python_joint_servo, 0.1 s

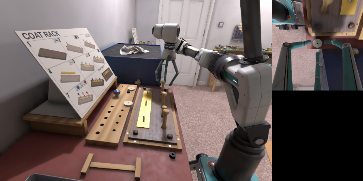R joints 121 67 -73 130 -71 107 -82, 410 -223 41, 0 0 -100, 86 -51 0, 53, tips 0 -33 200, 29 17 200, -29 16 199. Torso joints 102. Base. Camera 485 605 362, 11 -90 -42, -99 -13 3
arm.servo_j([2.110, 1.162, -1.274, 2.273, -1.233, 1.864, -1.433])
arm.gripper.move(0.053)
arm.move_thumb(0.000, -0.033, 0.200)
arm.move_index(0.029, 0.017, 0.200)
arm.move_middle(-0.029, 0.016, 0.199)
torso.move(0.102)
base.move(0.000, 0.000, 0.000)

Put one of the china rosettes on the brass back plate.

arm.servo_j([2.115, 1.162, -1.283, 2.272, -1.234, 1.861, -1.437])
arm.gripper.move(0.054)
